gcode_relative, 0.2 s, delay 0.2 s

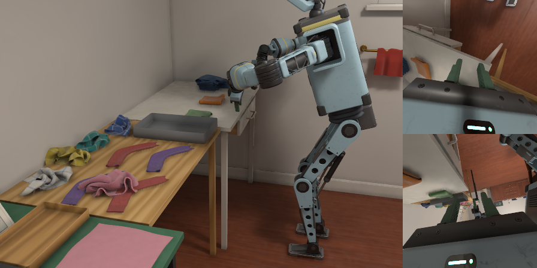R 398 -241 941, 1 79 -61, -100 2 0, 50. L 420 188 888, 4 -48 -88, 4 88 -48, 36. Base. Camera 1 2107 1489, 29 -89 -36, -95 -30 -2

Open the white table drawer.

T1 G91 G1 X-5.6 Y-0.5 Z-4.6 A-2.3 B-2.2 C-0.5 S49.6
T2 G91 G1 X0.0 Y0.0 Z0.0 A0.0 B0.0 C0.0 S36.5
